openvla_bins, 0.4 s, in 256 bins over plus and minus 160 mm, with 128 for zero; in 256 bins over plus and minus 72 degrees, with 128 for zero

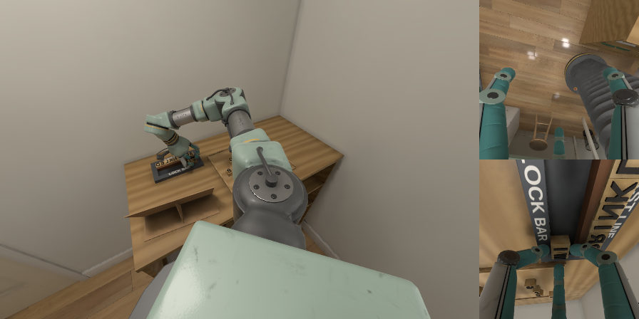R -227 -3 766, 27 50 82, -4 -85 53, 35, tips 0 -26 146, 24 15 147, -19 11 145. L -428 324 126, 0 73 68, 27 -66 70, 142, tips 0 82 147, 71 -41 147, -71 -41 147. Base. Head -74 43. Camera 1413, 0 -73 -68

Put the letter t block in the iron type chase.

132 117 116 128 129 130 71 128 127 128 128 128 128 125 130 129 128 128 128 128 128 128 255 128 128 128 128 128 128 128 128 128 128 128 128 128 128
